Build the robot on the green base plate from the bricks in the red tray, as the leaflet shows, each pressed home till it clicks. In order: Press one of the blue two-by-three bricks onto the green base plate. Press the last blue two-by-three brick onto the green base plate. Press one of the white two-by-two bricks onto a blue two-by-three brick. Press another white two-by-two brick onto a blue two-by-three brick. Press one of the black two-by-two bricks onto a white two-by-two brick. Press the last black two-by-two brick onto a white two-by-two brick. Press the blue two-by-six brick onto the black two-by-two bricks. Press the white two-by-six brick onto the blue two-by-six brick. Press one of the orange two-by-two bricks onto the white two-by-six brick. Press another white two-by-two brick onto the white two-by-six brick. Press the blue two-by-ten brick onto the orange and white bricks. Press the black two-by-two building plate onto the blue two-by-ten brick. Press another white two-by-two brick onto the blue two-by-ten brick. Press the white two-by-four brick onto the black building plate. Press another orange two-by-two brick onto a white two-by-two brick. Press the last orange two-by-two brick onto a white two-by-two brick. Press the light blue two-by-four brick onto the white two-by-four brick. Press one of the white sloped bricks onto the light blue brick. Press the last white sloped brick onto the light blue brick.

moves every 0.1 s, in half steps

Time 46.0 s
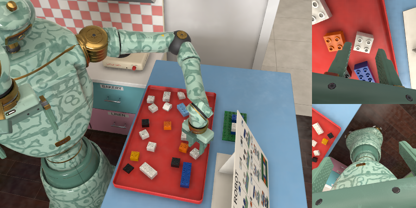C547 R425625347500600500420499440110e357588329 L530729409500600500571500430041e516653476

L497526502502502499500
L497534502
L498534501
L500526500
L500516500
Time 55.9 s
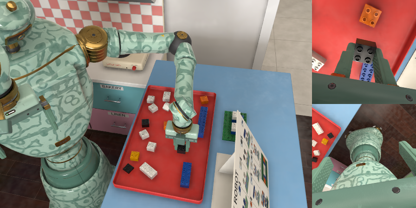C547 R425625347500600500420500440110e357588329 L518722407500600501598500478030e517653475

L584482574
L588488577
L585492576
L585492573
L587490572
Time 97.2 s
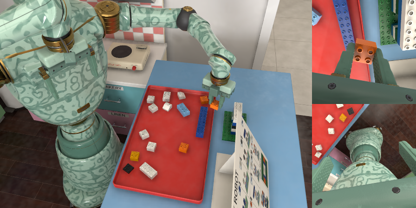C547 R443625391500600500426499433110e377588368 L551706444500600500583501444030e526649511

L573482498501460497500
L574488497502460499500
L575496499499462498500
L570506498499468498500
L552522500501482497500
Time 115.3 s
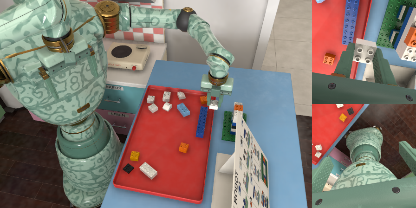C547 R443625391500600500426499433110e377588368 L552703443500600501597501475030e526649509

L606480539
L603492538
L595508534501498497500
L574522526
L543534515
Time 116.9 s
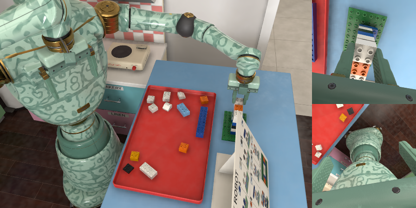C547 R443625391500600500426499433110e377588368 L576711452500600501597500477030e525651502

L499504498
L499502498
hold
L502502499
L498502501
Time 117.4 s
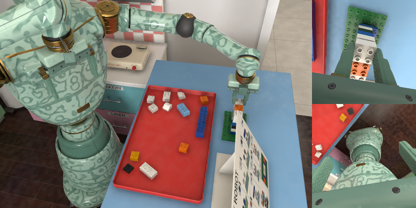C547 R443625392500600500426499433110e377588368 L576712452500600500597500477030e525651502

L496504500
L497514502
L498524501
L498524501
hold
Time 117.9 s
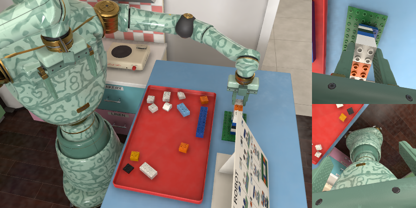C547 R442625392500600500426500433110e377588368 L576713452501600500597499477030e525652502

L501512502501500502500
L501504502
hold
L499502503
hold
hold
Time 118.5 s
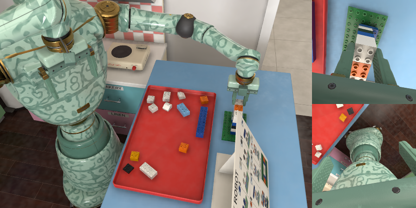C547 R443625391500600500426499433110e377588368 L576713452500600500597500477030e525652502

L498502501500500500514
hold
hold
hold
L500496500
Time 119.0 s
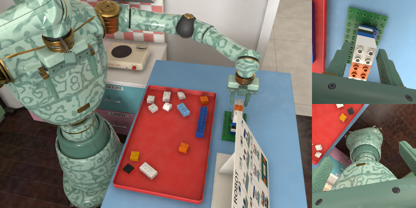C547 R443625391500600500426499433110e377588368 L576713452500600500597500477044e525652502

L497476499
L488456500
L461446499
L432454498
L410488496
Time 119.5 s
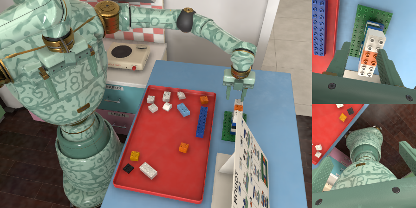C547 R443625391500600500426499433110e377588368 L569704451501600500597499477044e526648509

L400526496
L404560495
L414576496
L426580496
L438578497499502503500
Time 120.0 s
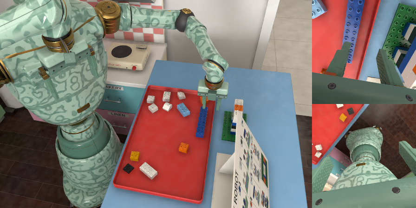C547 R443625391500600500426499433110e377588368 L547718450501600501597499477044e524655517

L458566498e493524504
L477550501498500501500e496516500
L490528499
hold
hold
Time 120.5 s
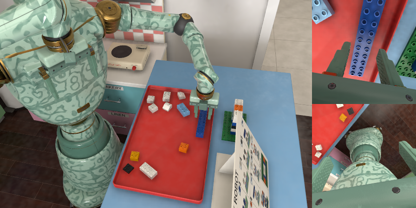C547 R443625391500600500426499433110e377588368 L541729449500600500597500476044e523659517

hold
L498512501
L497526502501500502500
L497534502
L500532500
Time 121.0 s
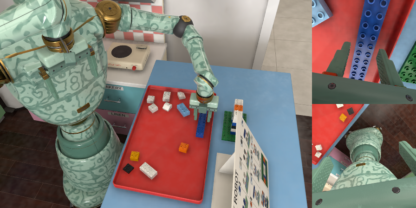C547 R443625391500600500426499433110e377588368 L540734450499600500597501476044e522661516

L500524500
L500516500
hold
L498502501
hold
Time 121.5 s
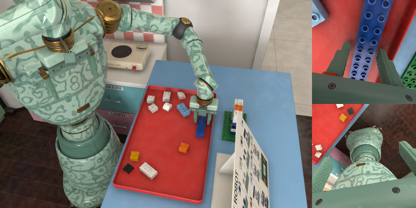C547 R443625391500600500426499433110e377588368 L540737450499600500597501476044e522663516

L498500501500500500460
L500498500500500500460
L500498500500500500469
hold
L498488501
L498466501
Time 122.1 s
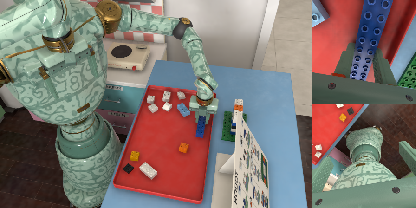C547 R443625391500600500426499433110e377588368 L540737450499600500597501476030e522663516

L504436500
L513412499502500499500
L527400497
L541398493
L556400490
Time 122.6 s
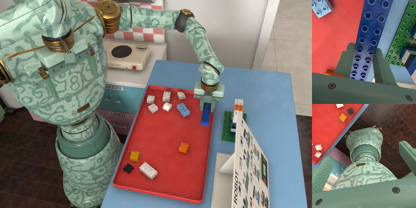C547 R443625391500600500426499433110e377588368 L544718449500600501597500476030e524654516

L568408487
L583424485
L596448483
L602474481501500497500
L601498480
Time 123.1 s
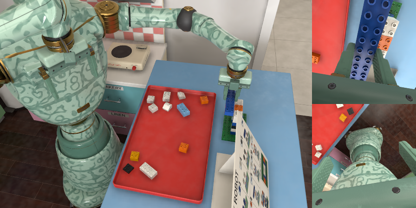C547 R443625391500600499426499433110e377588368 L568699445499600501597502477030e526645502

L582518483
L553530490
L527528497
L510516501
hold
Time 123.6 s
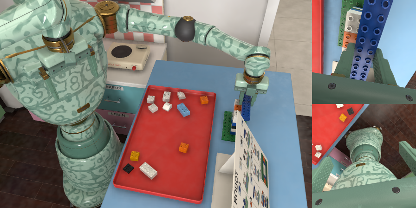C547 R443625391500600500426499433110e377588368 L580703442500600501597500477030e524646487

hold
hold
L480504506
L463510509498500501500
L467512512
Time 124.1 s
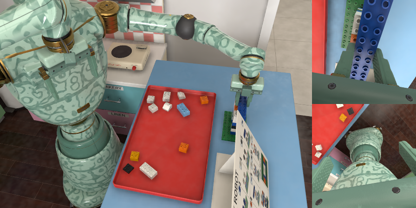C547 R443625391500600500426499433110e377588367 L576705443501600500597500476030e525647493

L482512505
L492510503
L497508502
L498504501
L500502496
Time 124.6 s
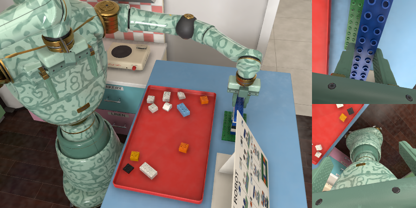C547 R443625392500600500426499433110e377588368 L574707444500600500597500477030e525649496

L502502499
L502502503
L500502504
L498504501
L497512499
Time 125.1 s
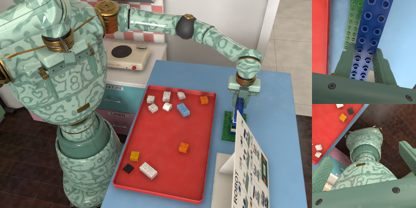C547 R443625392500600500426499433110e377588368 L575707444500600500597500476030e525649496

L498520501
L498530501
L498538501
L498538501
L498530501
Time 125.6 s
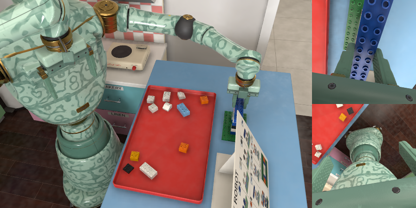C547 R442625392500600499426500433110e377588367 L575708444501600500597499477030e525650495

L498518501
L498506501
L498502501
hold
L498502501
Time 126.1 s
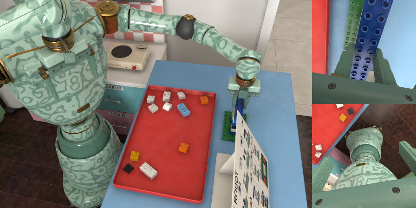C547 R443625391500600500426499433110e377588368 L575708444500600500597500477030e525650496

hold
L498502501500500500511
hold
hold
hold
L497494499
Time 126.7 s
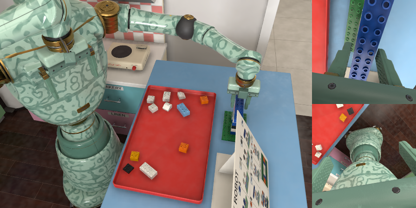C547 R443625391500600500426499433110e377588368 L575709444500600500597500477041e525650496

L497478499
L491458497
L468446487500504500500
L442448476500508500495
L419470467501510502500
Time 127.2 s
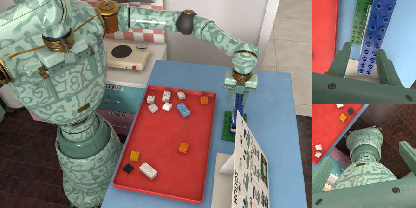C547 R443625391500600500426499433110e377588368 L570700442501600500597499475041e526646499

L402492459501510502500
L398512456501510502500
L398518456500510500500
L395524456501512502500
L396526457499512503500
